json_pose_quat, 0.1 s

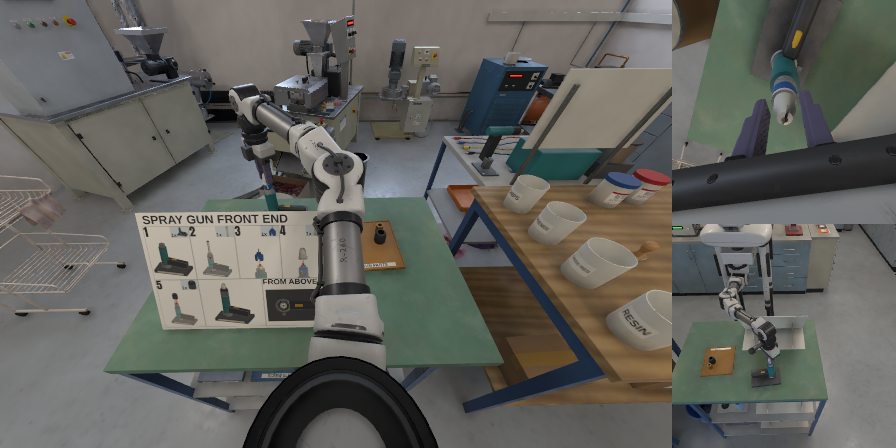R 854 253 194, -1 0 -100, -72 -70 1, 31. Base. Camera 251 3 593, 71 3 -70, 4 -100 0
{"arm": {"position": [0.854, 0.253, 0.194], "rotation": [0.001, 0.921, -0.389, -0.006], "gripper": 0.031}, "base": [0.000, 0.000, 0.000]}

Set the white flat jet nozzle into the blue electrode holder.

{"arm": {"position": [0.854, 0.254, 0.193], "rotation": [0.002, 0.921, -0.389, -0.006], "gripper": 0.036}}
